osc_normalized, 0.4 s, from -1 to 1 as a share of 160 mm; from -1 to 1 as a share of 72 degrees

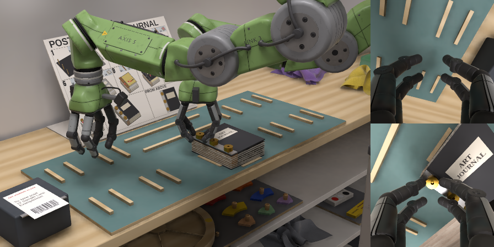R 434 58 68, 0 0 -100, -78 -62 0, 20, tips 19 -17 146, 18 19 146, -18 17 146, -18 -17 146. L 481 330 109, 0 0 -100, -32 95 0, 32, tips 18 24 147, 18 -24 146, -18 -24 147, -18 24 146. Base. Camera -495 939 626, 69 -62 -38, -67 -74 -2

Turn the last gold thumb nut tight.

[0.077, 0.024, -0.004, -0.001, -0.002, -0.571, 0.97, 0.000, 0.034, -0.014, 0.000, -0.055, -0.020, 0.000, -0.055, -0.016, 0.000, 0.058, -0.022, 0.000, 0.000, 0.000, 0.000, 0.000, 0.000, 0.49, 0.000, 0.000, 0.000, 0.000, 0.000, 0.000, 0.000, 0.000, 0.000, 0.000, 0.000, 0.000, 0.000, 0.000, 0.000]
